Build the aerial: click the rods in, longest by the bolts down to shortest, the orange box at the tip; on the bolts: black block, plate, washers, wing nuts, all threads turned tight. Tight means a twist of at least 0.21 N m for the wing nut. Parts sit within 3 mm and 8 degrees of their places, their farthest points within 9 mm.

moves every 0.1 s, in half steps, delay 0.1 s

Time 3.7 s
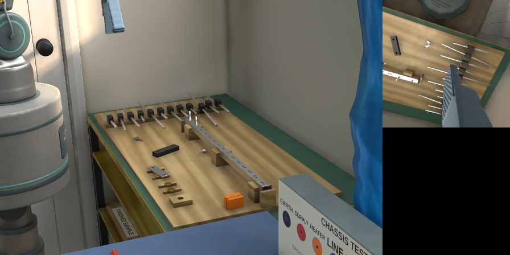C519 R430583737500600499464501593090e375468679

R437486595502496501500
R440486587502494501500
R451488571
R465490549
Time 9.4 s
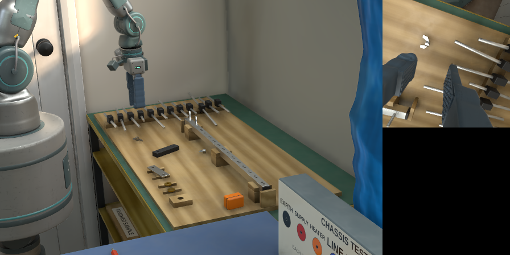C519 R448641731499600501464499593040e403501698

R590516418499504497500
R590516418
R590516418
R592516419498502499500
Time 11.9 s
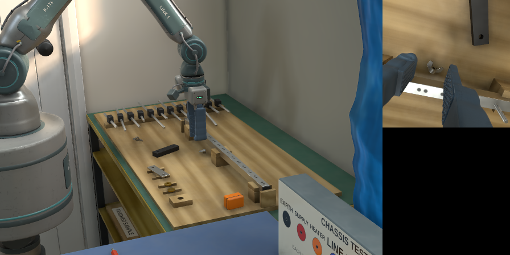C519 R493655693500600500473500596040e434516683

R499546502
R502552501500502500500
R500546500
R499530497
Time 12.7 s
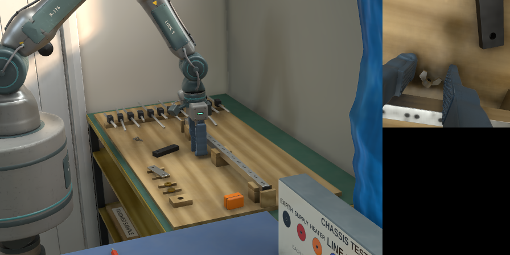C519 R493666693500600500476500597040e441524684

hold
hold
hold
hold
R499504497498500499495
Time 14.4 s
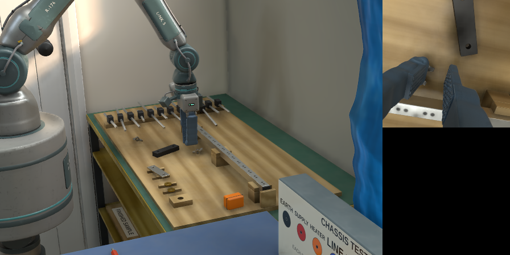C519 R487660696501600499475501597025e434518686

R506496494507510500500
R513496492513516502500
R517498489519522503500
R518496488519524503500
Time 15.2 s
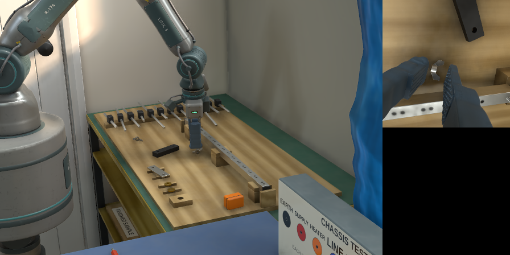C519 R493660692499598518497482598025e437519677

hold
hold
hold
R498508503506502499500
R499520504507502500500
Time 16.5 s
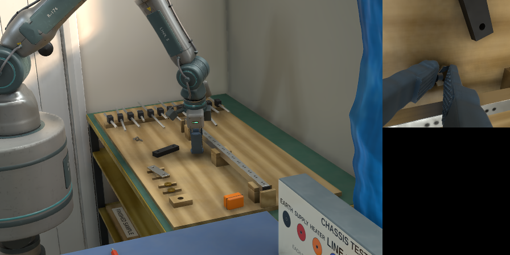C519 R493665692500597523500477597012e441523675

R494504501499498502500
R493504503497494501500
R491504506500490500500
R490504508500488500500
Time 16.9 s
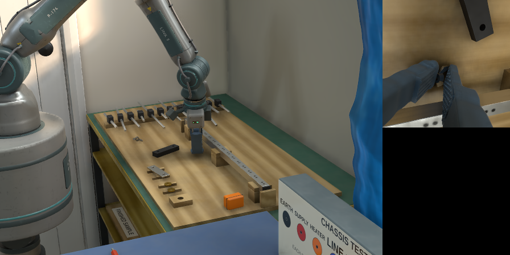C519 R493666693500597523498477597012e442523676

R489502509499488502500
R489502509499488502500
R490502508500490500500
R491502506500488500500
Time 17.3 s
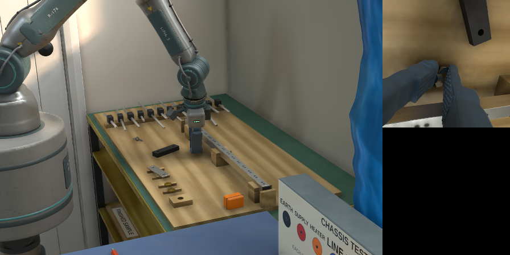C519 R492666694498597522490478597013e442524677

R490502508500488500500
R492502509500488500500
R492502509502488501500
R493502507500488500500
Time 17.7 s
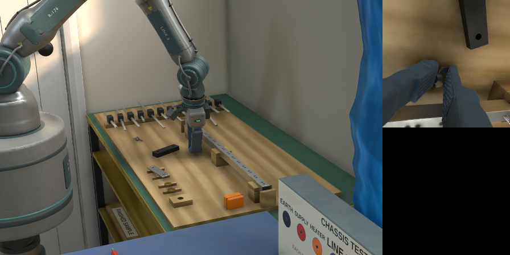C519 R491666695497597522483478596013e441524677

R493502507500490500500
R492502509499490502500
R492502509499488502500
R492502509500488500500
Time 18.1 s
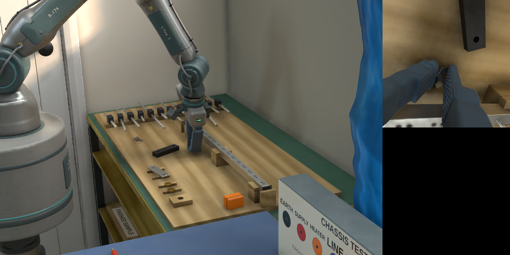C519 R490666697495597522475478594013e442524678

R489500509500488500500
R488500511500488500500
R485502516500486500500
R482502519502484501500
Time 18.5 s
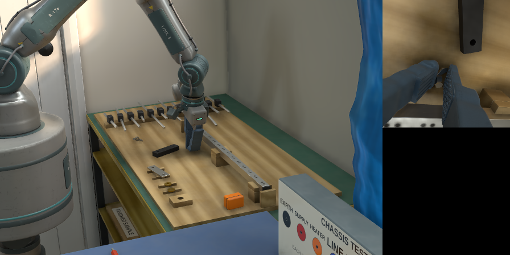C519 R489666698493598521467478592012e441524679

R478502526502484501500
R477504531501484503500
R475502531500482500500
R475500531500482500500
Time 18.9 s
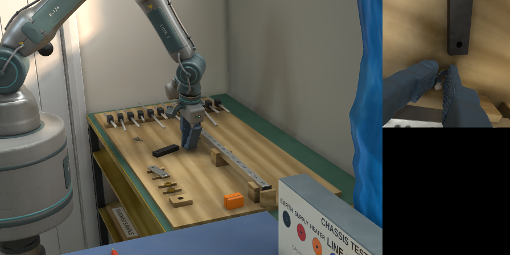C519 R486666703490597520457478588013e441523682

R470500535500482500500
R467502536500484500500
R461500537500484500500
R461500537500486500500
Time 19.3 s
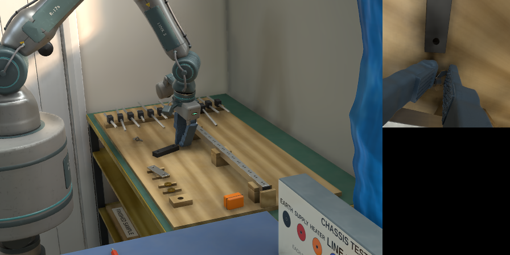C519 R480666709488598518447478582013e439523687

R466500537502488501500
R470502531502490501500
R482502517
hold
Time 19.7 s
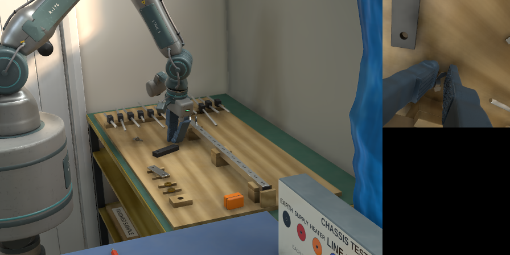C519 R474665715487598517440478577012e437521691

R500498500
hold
hold
hold
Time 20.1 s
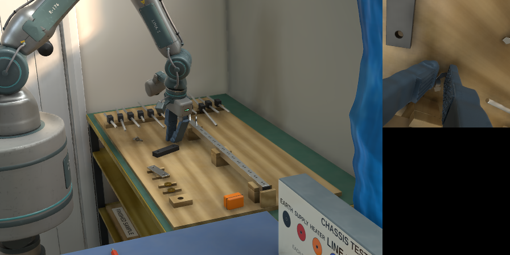C519 R474665716486597518440478577012e436521692

hold
R498484499
R498468499
R498448496498500499500
R496438485497498498520
R486452452493494493500
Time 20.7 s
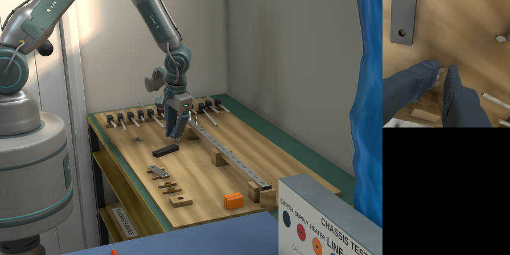C519 R473660716487598517440478577012e433518691

R476478417488490489500
R471500402486490488500
R478510411485490490500
R485524442490494493500
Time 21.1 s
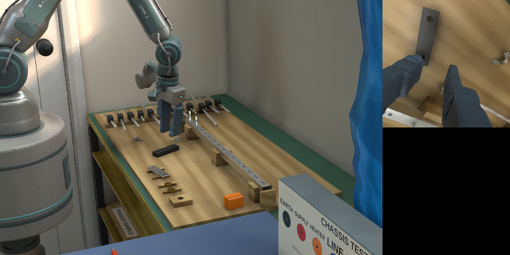C519 R470655702492599510435487575032e426510685

R492532476
R496524495
R498508499498500499500
hold
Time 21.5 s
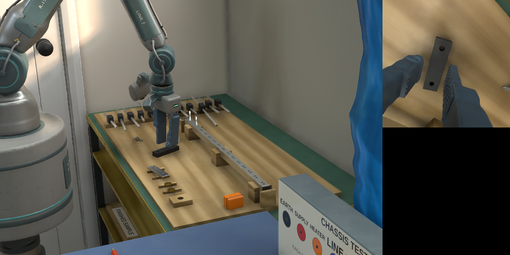C519 R468660695494600506433492574032e428512683

hold
hold
R499512502
R497526501
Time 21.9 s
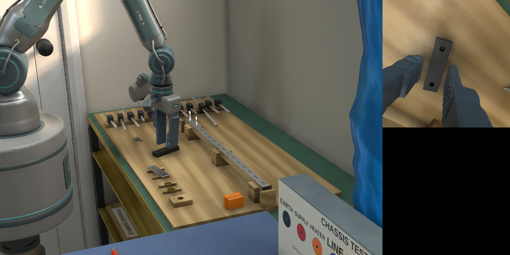C519 R468660695495600505433493574032e428512683

R497534501
R501530498
R499518497
hold
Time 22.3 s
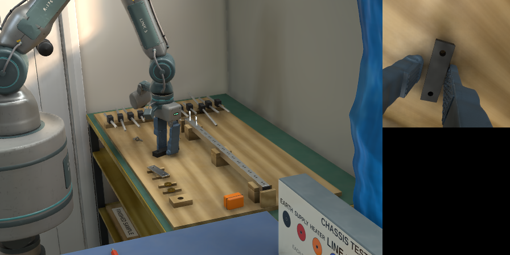C519 R468666695495600505433492574032e432516684

hold
R497502501500500500480
hold
hold
hold
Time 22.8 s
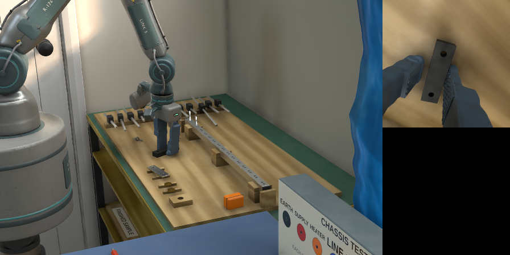C519 R468666695495600506433493574024e433516684

hold
hold
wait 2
R493486503500496500500
R486474510500492500500
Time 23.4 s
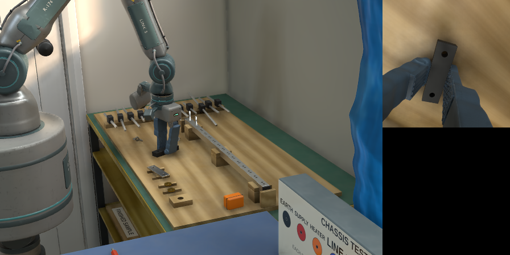C519 R468666695495600506433493574022e433516684

R470470523500478500500
R454480534499466502500
R445486540499460502500
R447492540500462500500
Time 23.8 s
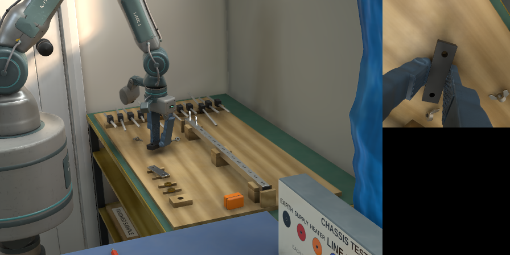C519 R462662700494600504421493561022e428512687

R460502528502472501500
R475514517502484501500
R491514506
R496506502500498500500
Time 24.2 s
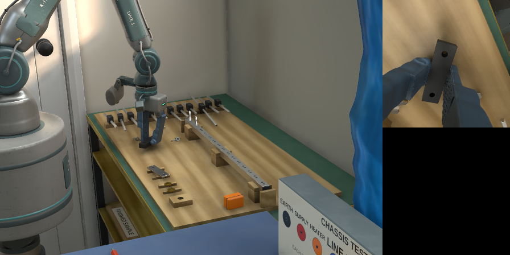C519 R455663705493600503412492547022e425511692

R498498499
hold
hold
hold
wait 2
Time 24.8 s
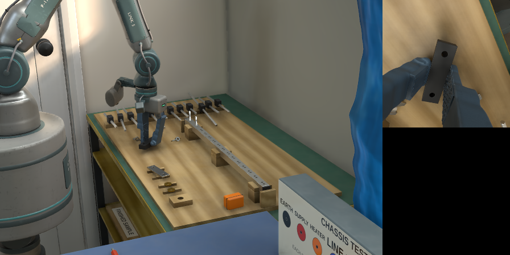C519 R455664705493600503412492547022e425512692

R499498497
hold
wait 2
R497504501503500499500
R499512502506500499500
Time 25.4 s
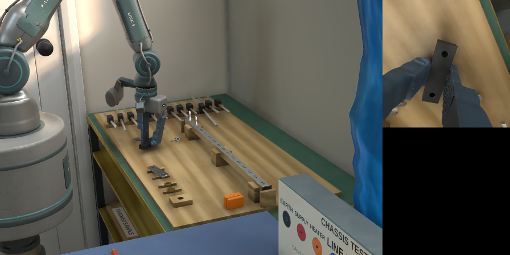C519 R455664705493600503412492547022e426512692

R498514499
R498510499
R498504499
hold
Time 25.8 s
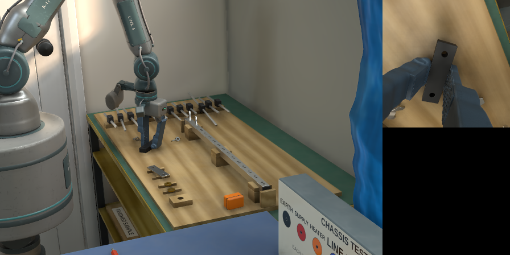C519 R455666705493600505412492547022e428513692

hold
R498502499501500498510
hold
hold
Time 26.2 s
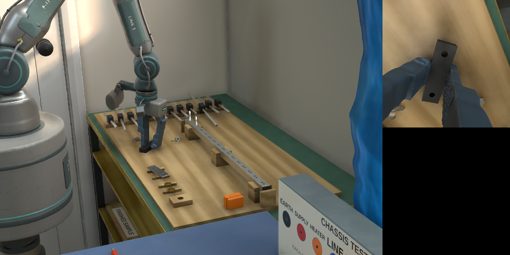C519 R455666705493600505412492547022e428514692

hold
R497490501
R494468501
R496450514501486498505
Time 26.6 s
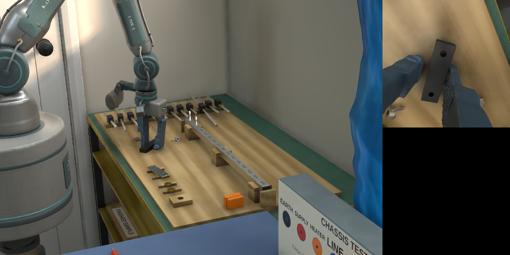C519 R455666705494600505412492546032e427513692

R497444534502460497500
R499454557501436496500
R500470569499420494500
R501484575499414494500
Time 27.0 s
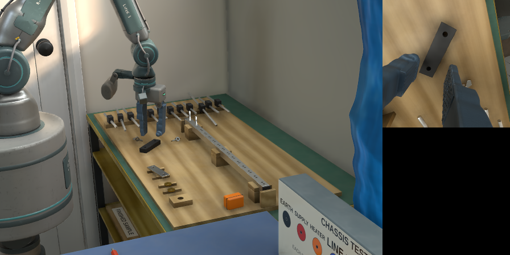C519 R454657711495600504403494524037e419508693

R500490577499412494500
R500490577498412496500
R498488575498412496500
R499488574498412499500
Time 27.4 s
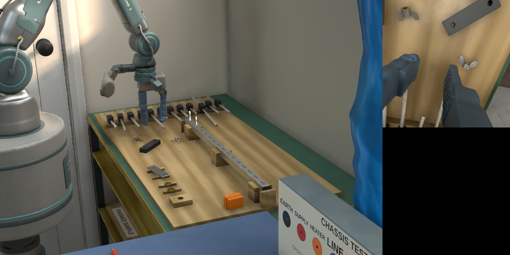C519 R455654727497600500407497464037e415508702

R499488574498412499500
R501488575498412499500
R501488575498412499500
R499488574496412499500
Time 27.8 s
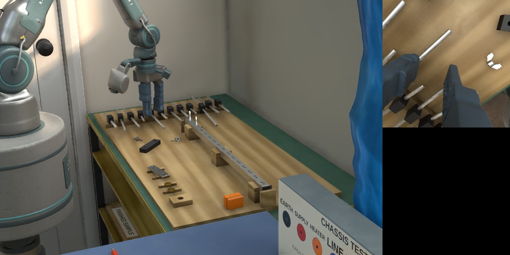C519 R455652742499600496445497417037e413510710

R499488574494414501500
R500490572494414501500
R501494570496416502500
R500504555496434502500
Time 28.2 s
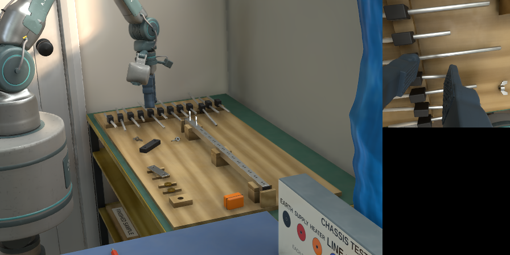C519 R455650757502600492502492400037e411514718

R498524532499462502500
R498530511500484500500
hold
R499502497
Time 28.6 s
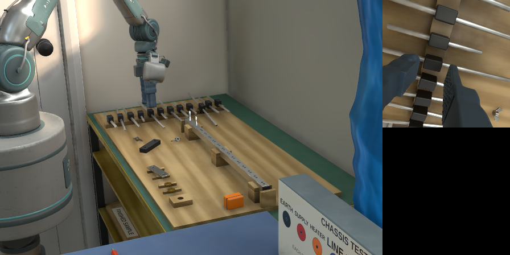C519 R455654765503600491534491407037e412519724

hold
hold
hold
hold
hold
